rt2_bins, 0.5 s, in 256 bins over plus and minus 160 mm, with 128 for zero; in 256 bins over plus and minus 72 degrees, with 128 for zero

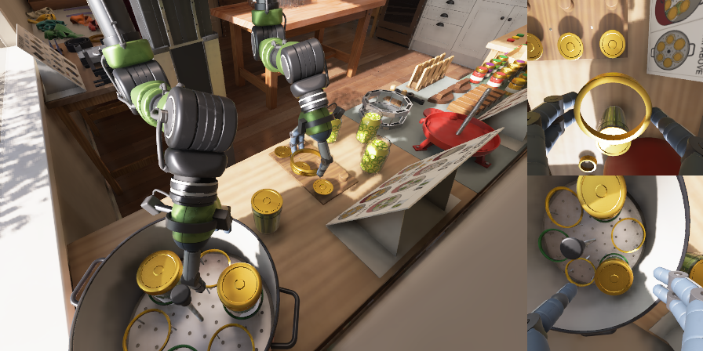R 578 -293 242, -1 0 -100, -65 76 0, 92, tips 0 -55 145, 12 54 147, -12 54 147. L 495 38 208, 0 1 -100, 98 -18 0, 83, tips 0 49 145, 12 -51 147, -12 -52 146. Base. Camera 787 -332 641, -54 41 -73, 62 79 -2

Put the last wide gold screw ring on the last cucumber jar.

0 128 128 128 128 128 128 70 128 128 128 128 128 128 128 128 128 118 48 100 128 128 110 117 128 128 128 128 128 128 128 128 128 128 128 128
